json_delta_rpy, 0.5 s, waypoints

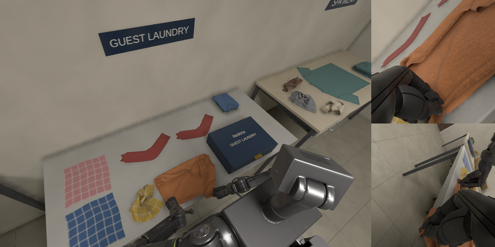R 260 -67 17, 40 0 -92, 0 100 0, 0, tips 13 38 104, 19 43 106, 7 45 105, -10 39 103, -24 40 92. L 330 199 15, 5 0 -100, -99 9 -5, 0, tips 12 -37 104, 18 -44 106, 3 -41 105, -11 -38 102, -23 -40 91. Base. Camera 86 314 1116, 54 -34 -77, -49 -87 5

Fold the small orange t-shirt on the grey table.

{"right": {"position": {"x": -22.8, "y": -17.9, "z": -0.4}, "rotation": {"roll": 0.0, "pitch": 3.7, "yaw": 0.0}, "thumb": {"thumb_x": 7.1, "thumb_y": 41.7, "thumb_z": -31.0}, "index": {"index_x": -5.0, "index_y": -27.2, "index_z": -16.2}, "middle": {"middle_x": -2.5, "middle_y": -13.2, "middle_z": -7.7}, "ring": {"ring_x": 0.0, "ring_y": 0.6, "ring_z": -0.2}, "little": {"little_x": 0.1, "little_y": 0.7, "little_z": 0.0}}, "left": {"position": {"x": -0.6, "y": 0.4, "z": -1.1}, "thumb": {"thumb_x": 8.8, "thumb_y": -43.1, "thumb_z": -33.6}, "index": {"index_x": -3.6, "index_y": 27.9, "index_z": -16.0}, "middle": {"middle_x": 1.7, "middle_y": 13.3, "middle_z": -7.7}, "little": {"little_x": 0.1, "little_y": -0.5, "little_z": 0.0}}, "base": {"forward": 0.3, "left": -0.1, "turn_left": -0.1}}
